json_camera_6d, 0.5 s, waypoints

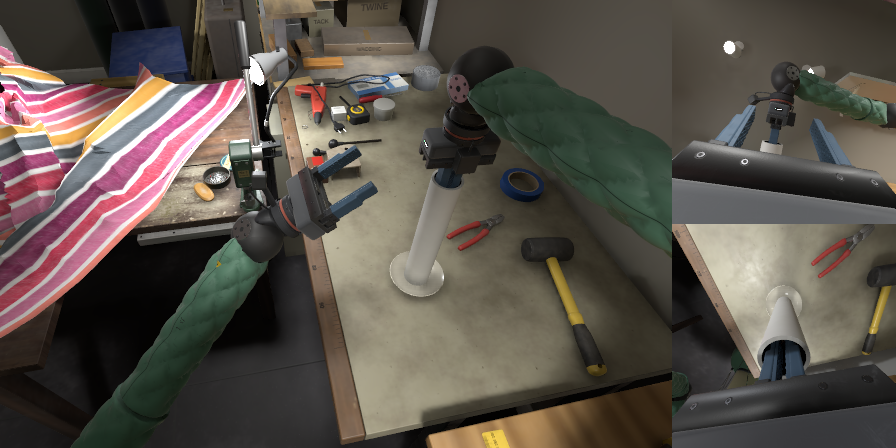R 192 -60 696, -3 66 76, 99 -9 11, 7. L 37 -82 612, 82 -50 -27, 24 74 -63, 77. Camera 761, 3 -65 -76
{"right": {"position": [0.192, -0.060, 0.696], "rotation": [-0.142, -0.750, 0.646, 0.989, -0.089, 0.114], "gripper": 0.007}, "left": {"position": [0.037, -0.082, 0.612], "rotation": [-0.517, -0.454, -0.726, 0.239, 0.737, -0.632], "gripper": 0.077}}

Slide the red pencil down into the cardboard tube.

{"right": {"position": [0.192, -0.052, 0.706], "rotation": [-0.142, -0.751, 0.645, 0.989, -0.089, 0.114], "gripper": 0.005}, "left": {"position": [0.037, -0.082, 0.612], "rotation": [-0.517, -0.454, -0.726, 0.239, 0.738, -0.631], "gripper": 0.077}}
